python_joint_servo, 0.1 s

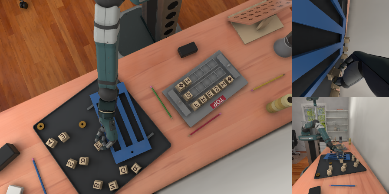R joints -56 72 73 -26 -62, 501 622 786, 76 18 -63, -20 98 4, 12, tips 15 28 124, 15 66 125, 6 44 74. Torso joints 637. Base. Camera 357 768 1849, -10 -22 -97, -90 44 0
arm.servo_j([-0.984, 1.251, 1.271, -0.453, -1.086])
arm.gripper.move(0.012)
arm.move_thumb(0.015, 0.028, 0.124)
arm.move_index(0.015, 0.066, 0.125)
arm.move_middle(0.006, 0.044, 0.074)
torso.move(0.637)
base.move(0.000, 0.000, 0.000)

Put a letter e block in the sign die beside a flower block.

arm.servo_j([-0.978, 1.240, 1.211, -0.281, -0.951])
arm.gripper.move(0.010)
arm.move_thumb(0.016, 0.029, 0.124)
arm.move_index(0.015, 0.065, 0.125)
arm.move_middle(0.006, 0.044, 0.073)
